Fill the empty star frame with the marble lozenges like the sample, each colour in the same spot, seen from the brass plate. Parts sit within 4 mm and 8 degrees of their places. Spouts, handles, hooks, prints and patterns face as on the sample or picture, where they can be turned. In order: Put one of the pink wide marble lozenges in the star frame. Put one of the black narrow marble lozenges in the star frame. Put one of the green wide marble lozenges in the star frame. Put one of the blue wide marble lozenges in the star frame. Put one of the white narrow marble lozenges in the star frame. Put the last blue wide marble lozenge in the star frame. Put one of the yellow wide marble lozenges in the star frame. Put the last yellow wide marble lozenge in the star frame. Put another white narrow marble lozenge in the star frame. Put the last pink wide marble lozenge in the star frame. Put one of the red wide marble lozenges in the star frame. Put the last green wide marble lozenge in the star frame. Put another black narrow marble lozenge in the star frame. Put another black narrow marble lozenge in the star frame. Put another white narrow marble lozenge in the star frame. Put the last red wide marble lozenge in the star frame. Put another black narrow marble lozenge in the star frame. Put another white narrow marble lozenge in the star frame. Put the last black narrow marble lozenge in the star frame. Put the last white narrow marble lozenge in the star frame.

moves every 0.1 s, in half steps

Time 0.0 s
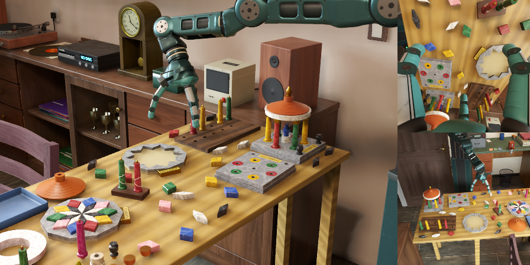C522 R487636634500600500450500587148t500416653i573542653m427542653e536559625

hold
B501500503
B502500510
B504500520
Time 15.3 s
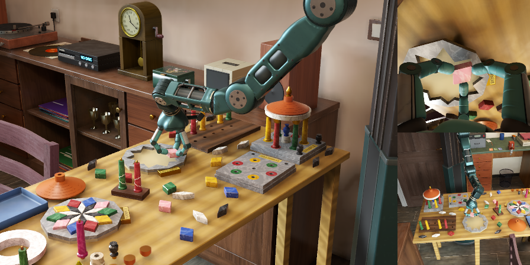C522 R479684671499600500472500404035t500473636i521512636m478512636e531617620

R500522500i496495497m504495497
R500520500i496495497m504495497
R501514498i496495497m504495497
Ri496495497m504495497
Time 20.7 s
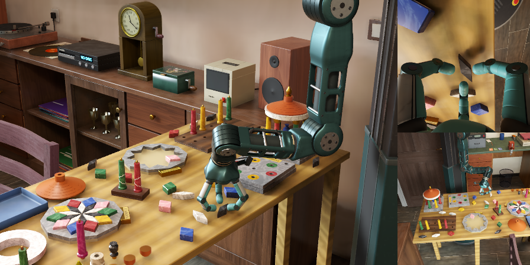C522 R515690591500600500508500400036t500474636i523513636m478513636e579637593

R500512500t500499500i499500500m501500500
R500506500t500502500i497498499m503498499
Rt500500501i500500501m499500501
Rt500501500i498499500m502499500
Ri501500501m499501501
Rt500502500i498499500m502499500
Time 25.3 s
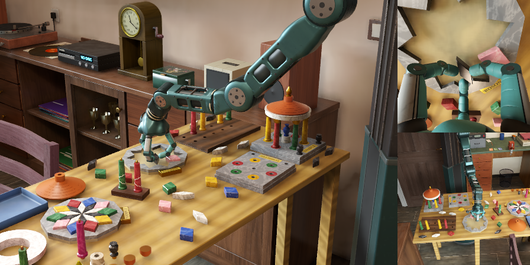C522 R464688669500600500566500425022t500481636i517510636m483510637e531617622

R500506500
hold
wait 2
Rt500501499i498498499m502498499
Rt500499500i499500500m501500500
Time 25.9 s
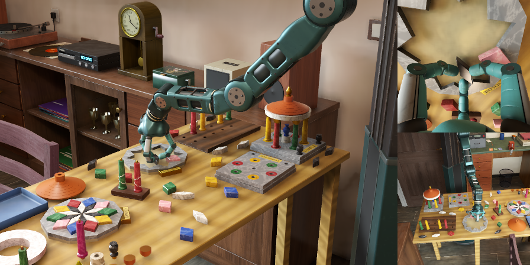C522 R464688669500600500566500425022t500481636i517510636m483510637e531616622

Ri501500500m499501500
Rt500498500i502501500m498501500
Rt500497500i503502500m497502500
Rt500496500m496502500
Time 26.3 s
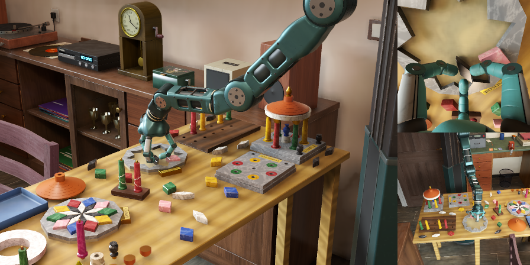C522 R464688669500600500566500425026t500479636i519511636m482510637e531616622

hold
hold
hold
hold
R501482498500502500500t500495500i505503500m496502499
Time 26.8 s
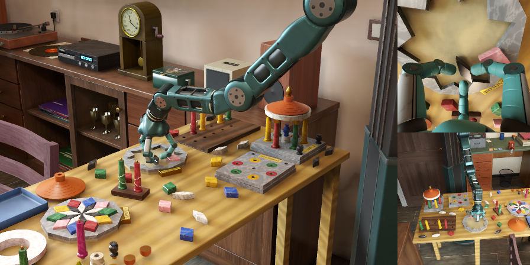C522 R464688669500600500566500425031t500476636i520512636m479512637e531616622

R506466492500506500500t500492501i508504500m493504500
R523466475500516500500
R544474453500526500500t500496500
R556484432500532500500
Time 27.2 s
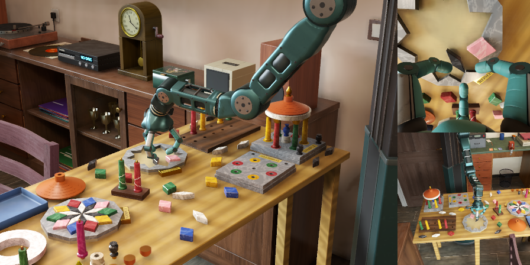C522 R469682664500600500558500418046t500469637i527516636m473516637e537622617

R556490419500536500500
R547498411500538500500
R533502406498538499500
R516504402498538499500
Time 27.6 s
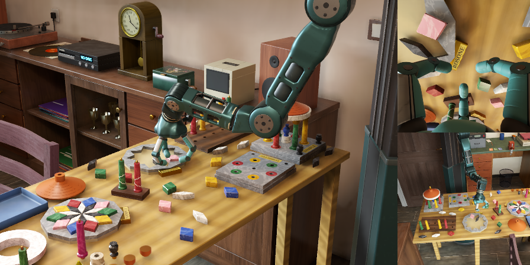C522 R479681646499600500534501406047t500468636i528516637m472516637e547630605

R503508402500538497500
R494514415500532497500
R492518434498526499500
R494518459498518499500
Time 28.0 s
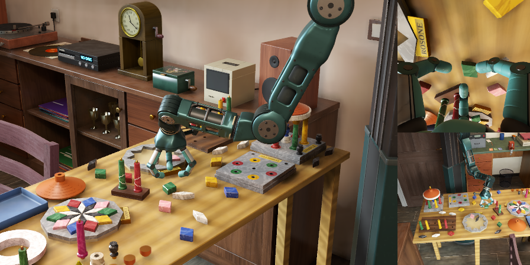C522 R479683628500600501510501401048t500468636i528516637m472516637e546630599

R498516480498510499500
R499510494500504500500
hold
hold
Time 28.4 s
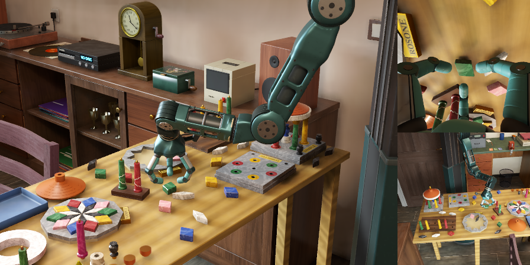C522 R479685625500600501506501400048t500468636i528516637m472516637e545630598

hold
R500508500
R500516500
R502520501
R500520500
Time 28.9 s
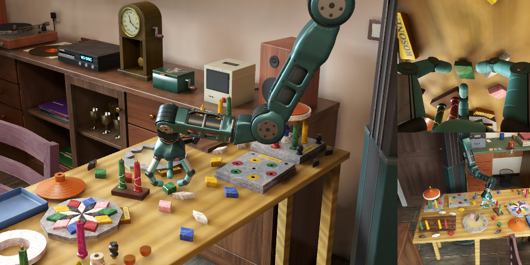C522 R479688625500600500506500400048t500468636i528516637m472516637e545630598

R500518500
R500512500
R500506500
hold
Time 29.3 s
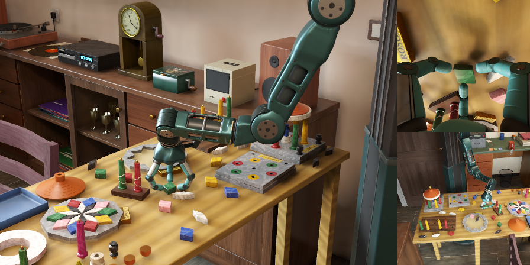C522 R479691625500600500506500400048t500468636i528516637m472516637e545630598

hold
hold
Rt500504500i496497500m504498500
hold
Rm505497500
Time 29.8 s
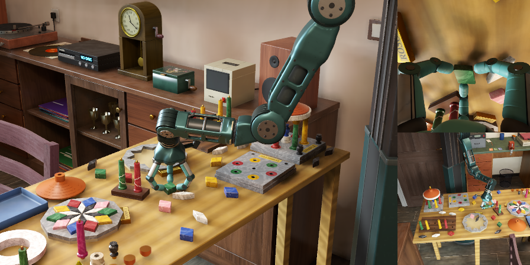C522 R479691625500600500506500400041t500471636i525514637m475514637e545630598

Rt500505500i496497500m505497500
Rt500505500i496497500m500500499
Rt500500499i499499499m501499499
Rt500501498i496498497m504498497
Rt500503498i494497496m507496497
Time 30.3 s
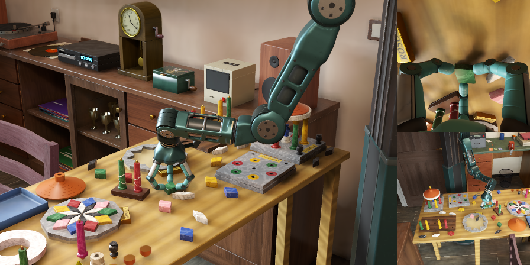C522 R479691625500600500506500400037t500473636i523513636m477513636e545630598

R500494500t500502499i496498498m505497498
R500482500t500503499
R498468506500494500500i496498498
R496456515500486500500
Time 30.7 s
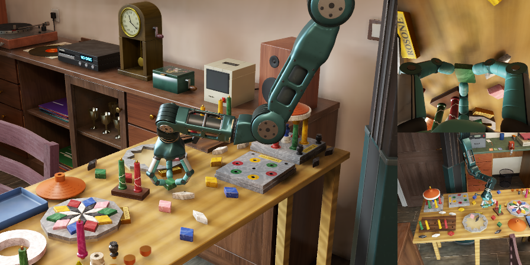C522 R478686626500600500509500400036t500472636i523513636m478513636e545630598

R493454533500478500500
R489462561500472500500t500504498i495497498m505497498
R485474578498468499500t500505497i494496497m505497497
R482484589500464500500
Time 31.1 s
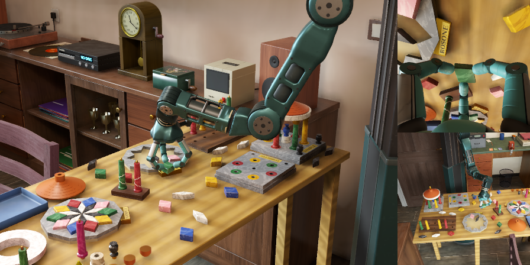C522 R476679639500600500530500405036t500473636i523513636m478513636e544629602

R483494590500464500500m506496497
R483500590502464501500
R486504584502466501500
R488506575502470501500
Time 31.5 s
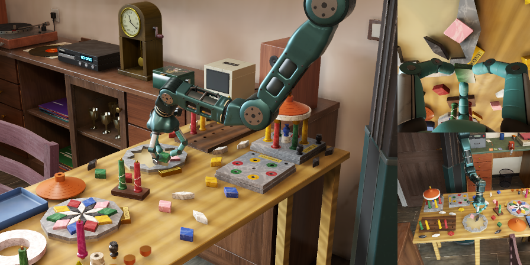C522 R472679658500600500553500415036t500473636i523513636m478513636e541626611

R489510561500476500500
R493516541500482500500
R496516520500490503500
R499510504500496503500i495496497m504497497
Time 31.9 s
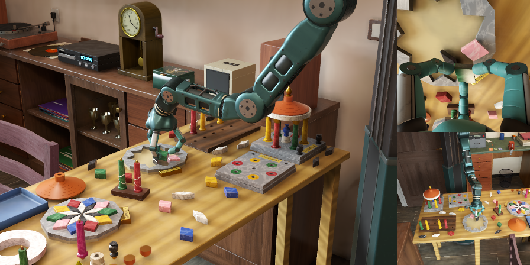C522 R471682666500600500562500422036t500473636i523513636m478513636e538623617

R501504498t500503498i496497498m503498498
Ri497497498
Ri497497498
Ri497497498
hold
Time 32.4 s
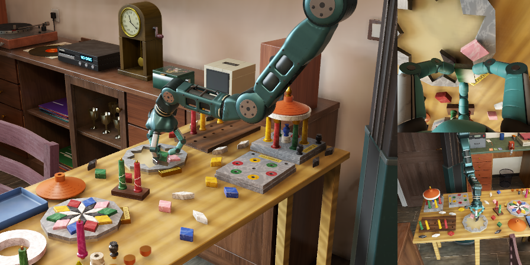C522 R471683665500600500563500422036t500472636i523513636m478513636e538623617

R500502500
R500506497501498498500
R501510496501496498500i497497498m503497498
R500514497i497497498m503497498
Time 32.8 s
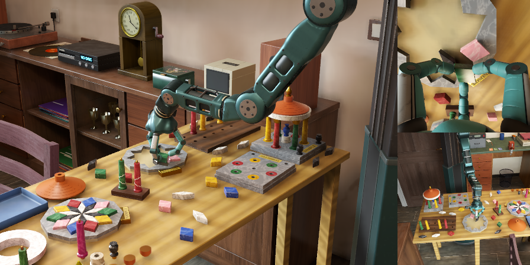C522 R471684665500600500564500423036t500472636i523513636m478513636e538623617

R500516500i497497498m503497498
R500514500i497496498m503497498
R500510500i497496498m503497498
Ri497496498m503497499
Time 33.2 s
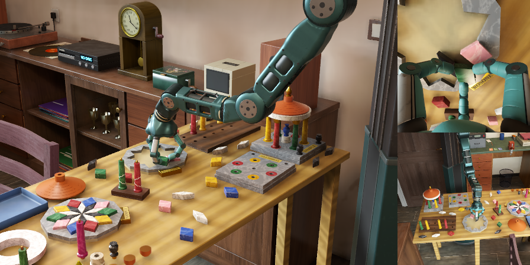C522 R471687665500600500564500423036t500472636i523513636m478513636e538623617

R501502498t500504498i497496498m502497499
Ri497496498m502497499
Ri497496498m502497499
Ri497496498m502497499
Ri497496498m502497499
R501500498i497496498m502497498
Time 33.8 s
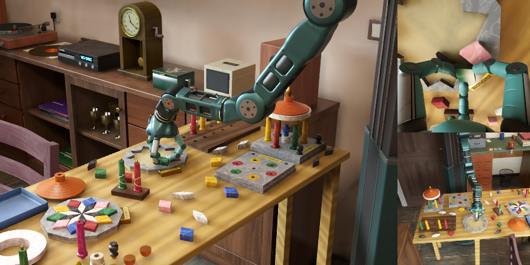C522 R471687665500600500564500423036t500472636i523513636m478513637e538623617

Ri497496498m502497498
Ri497496498m502497499
Ri497496498m502498499
Ri497496498m502498499
Rt500503498i498497498m501498499
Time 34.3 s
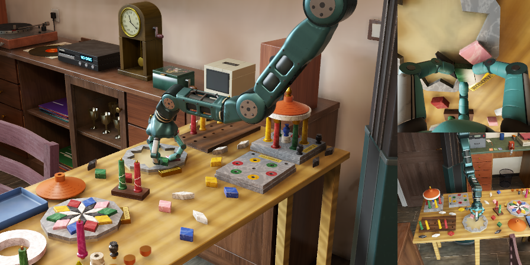C522 R471687665500600500564500423036t500472636i523513636m478513637e539623617

Rt500501500i499499500m501499500
Rt500499500i501500500m499500500
Rt500498500i501501500m499501500
Rt500497500i502501500m498501500
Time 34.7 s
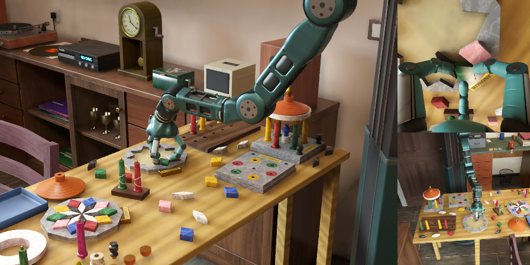C522 R471687665500600500564500423038t500471636i523513636m478513637e539623617

Rt500497500i503502500m497502500
Rm496502500
Ri502501500
hold
hold
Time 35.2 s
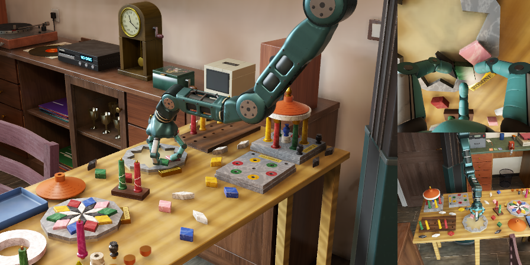C522 R471687665500600500564500423044t500469636i526515636m474515637e539623617

R504484498499504502500t500499501i502501500m498501500
R510470490499508502500
R527470473500516500500
R547478456500524500500
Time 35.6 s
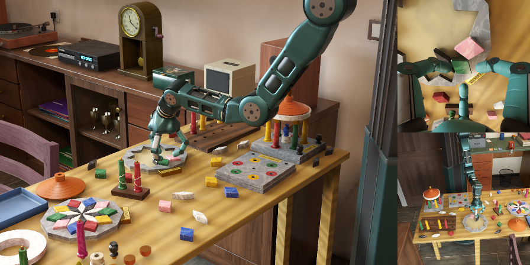C522 R474683662500600500559500419048t500468637i528516636m472516637e542626614

R562486443500530500500
R569492435498532499500
R573498433500534497500
R573500433500534497500
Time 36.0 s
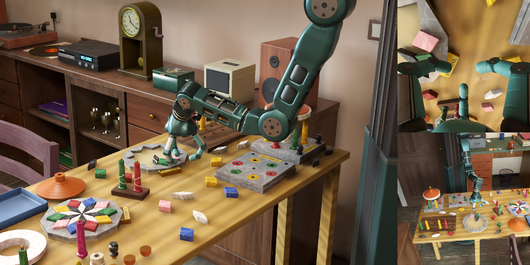C522 R488680649499600500539500408048t500468637i528516636m472516637e554633604

R573502433498536499500
R571502432498536499500
R573502430498534499500
R573500433498534499500
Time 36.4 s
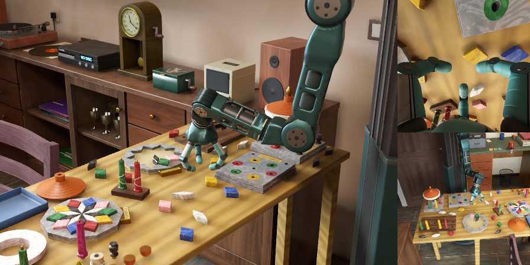C522 R504680635499600500514500401048t500468637i528516636m472516637e568636596

R573502433498534499500
R570504433498534499500
R565510439500532497500
R555516449500526497500
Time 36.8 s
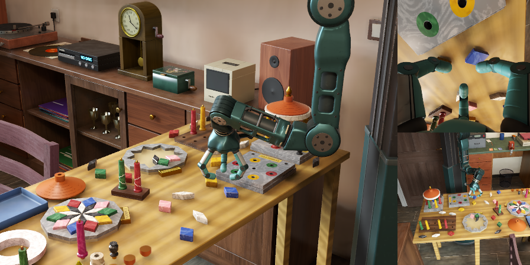C522 R519681621499600501489500401048t500468637i528516636m472516637e581637592

R536522465498520499500
R521522481498514499500
R509516492498508499500
R503506497
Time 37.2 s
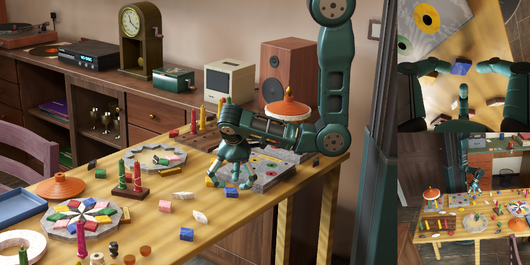C522 R524685616500600500477500403048t500468637i528516636m472516637e586636592

hold
hold
R499508502500504500500
R499516502500508500500
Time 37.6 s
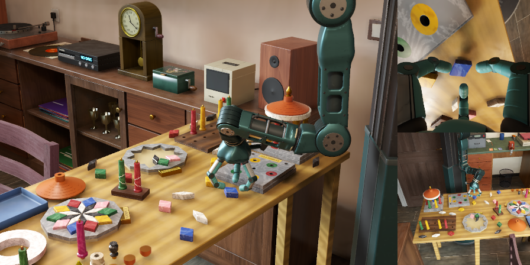C522 R524686616500600500475500403048t500468637i528516636m472516637e585636592

R499520502
R500520500
R500518500
R500512500
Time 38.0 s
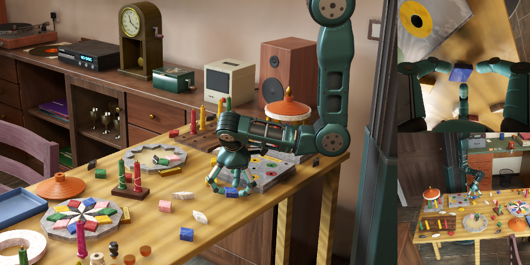C522 R524690616500600500474500403048t500468637i528516636m472516637e585636592

R500506500
hold
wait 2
Rt500504500i496497500m504498500
hold
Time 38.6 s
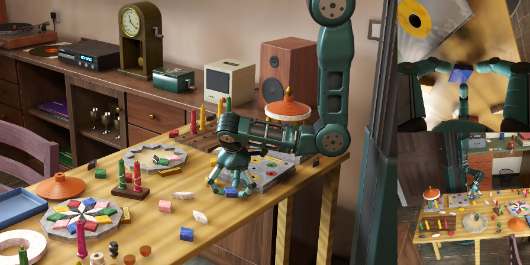C522 R524691616500600500474500403047t500469637i527516636m473516637e585636592

Rm504498500
Rt500506500i496498500m505497500
Ri496498500m505497500
Rt500500499i498499500m500500499
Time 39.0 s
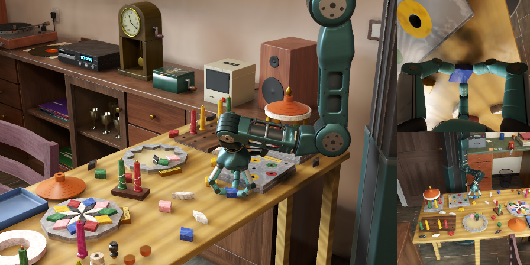C522 R524691616500600500474500403037t500474638i523513637m477513638e585636592

Rt500501498i497498498m503498497
Rt500503497i495497497m506497496
Rt500505497i494497496m507496496
Rt500503499i496498498m504498499
R500494500
R500482500m505497498
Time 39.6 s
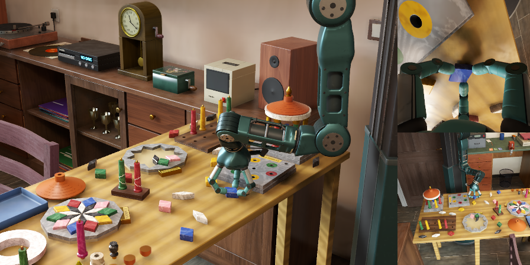C522 R524690616500600500474500403036t500473636i522513636m477513636e585636592

R492464506500496500500
R476446519500486500500
R455446536500478500500
R434458552500472500500
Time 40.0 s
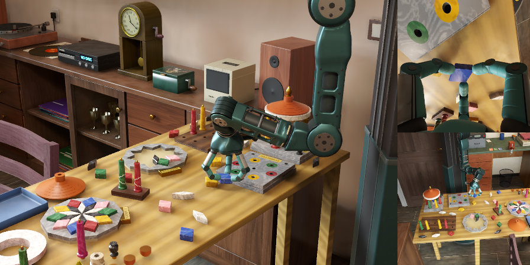C522 R518680621500600500485500401036t500473636i522513636m477513636e580637592

R420472564500470500500t500504498i495497498m506497497
R414482567500470500500i494497497m506496496
R414486567500472500500t500505497m507496496
R416484568502472501500
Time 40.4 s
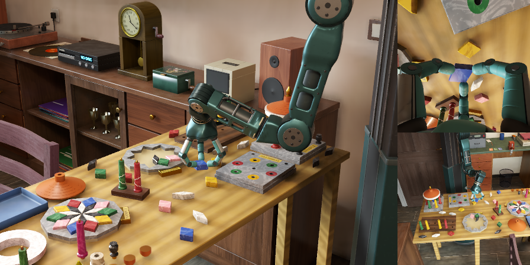C522 R500676636501600499507499400036t500473636i522513636m477513636e563635597

R417480567502470501500
R418478565502470501500
R417474567502470501500
R418472565500470503500
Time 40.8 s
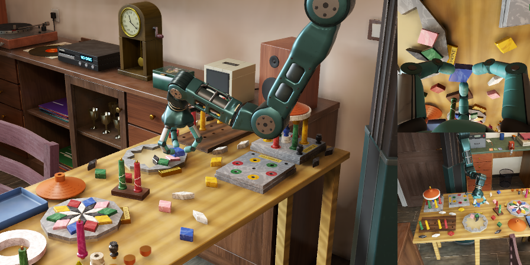C522 R482671650501600500529499404036t500473636i522513636m477513636e547630606

R418468565500470503500
R418466565502472501500
R420462564502472501500
R421458562500470503500
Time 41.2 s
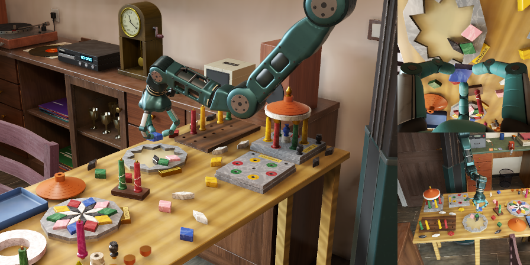C522 R465664664501600500549500413036t500473636i522513636m477513636e532619616

R426460559500472503500
R434462552502476501500
R447468542500480500500
R463478529499484502500
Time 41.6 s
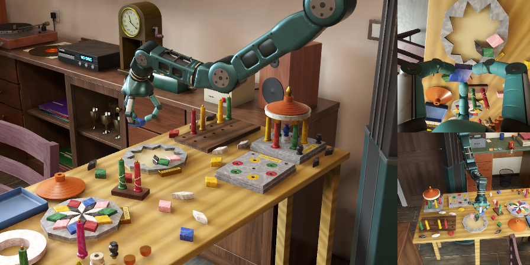C522 R452656674501600499563499422036t500473636i522513636m477513636e520605626

R476486517
R491494505502496501500t500504498i495497497m505496497
Rt500503499i496497498m504497498
R501500498m504497498
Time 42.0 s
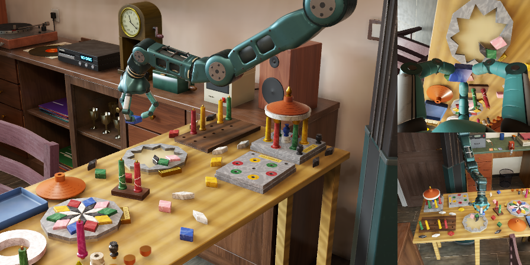C522 R450655675500600500566500425036t500473637i522513636m477513636e518601628

Rm504497498
R500504500t500503498m504497497
R500516500e500516500
R500530500e500532500
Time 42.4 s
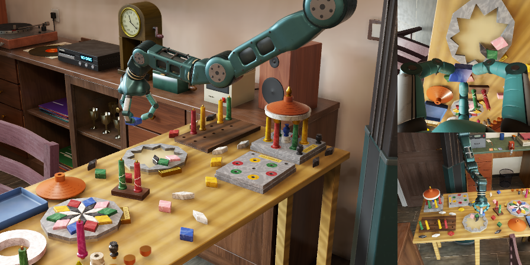C522 R450658675500600500566500424036t500473636i522513636m477513636e518602628

R501542498e500544500
R500552500e500544500
R500552500e500544500
R500546500e500544500
